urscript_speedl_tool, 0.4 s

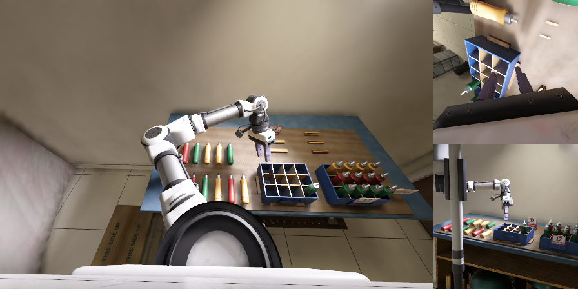R 199 538 352, 24 86 -45, -38 51 77, 40. Base. Camera 1452, 0 79 61, 100 0 0

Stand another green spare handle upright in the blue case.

speedl(in_tool([0.077, 0.180, -0.054, -0.11, 0.41, -1.44]), a=5)
rq_move(156)
set_base([0.000, 0.000, 0.000])
